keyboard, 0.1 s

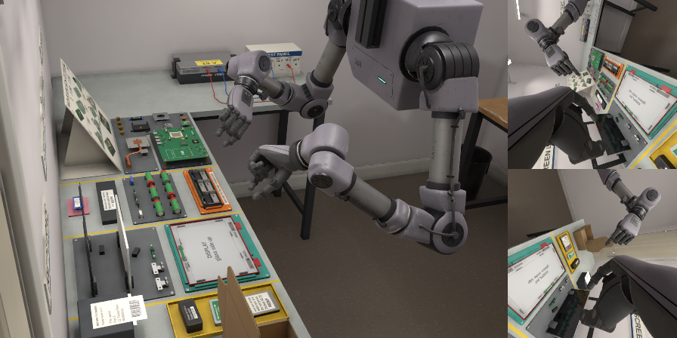R -48 687 1338, -63 75 -21, 31 0 -95, 21, tips 15 22 124, 23 71 125, 5 43 74, -11 41 66, -27 38 60. L 36 687 1081, -64 74 -21, 31 0 -95, 21, tips 15 -22 124, 23 -71 126, 5 -44 74, -11 -40 66, -27 -37 59. Base. Camera 978, 3 51 86, 100 -5 0

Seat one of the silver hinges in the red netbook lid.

B 1 -2 0.5
